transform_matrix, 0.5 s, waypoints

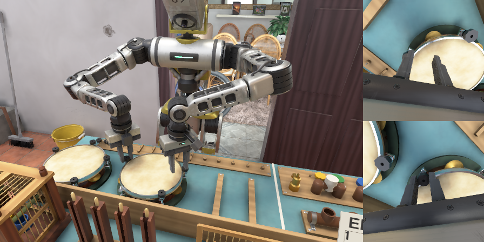R 403 -144 879, 0 0 -100, -76 65 0, 22. L 440 66 908, 0 0 -100, 62 -79 0, 36. Base. Camera 998 214 1398, -85 -21 -48, -25 97 0
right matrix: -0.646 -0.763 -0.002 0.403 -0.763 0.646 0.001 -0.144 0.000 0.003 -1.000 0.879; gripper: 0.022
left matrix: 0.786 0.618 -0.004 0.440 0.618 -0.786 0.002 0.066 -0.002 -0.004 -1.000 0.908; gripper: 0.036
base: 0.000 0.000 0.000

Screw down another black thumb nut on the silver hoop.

right matrix: -0.960 0.280 0.000 0.403 0.280 0.960 0.003 -0.144 0.000 0.003 -1.000 0.879; gripper: 0.000
left matrix: -0.264 0.964 0.004 0.469 0.964 0.264 0.002 0.057 0.001 0.005 -1.000 0.909
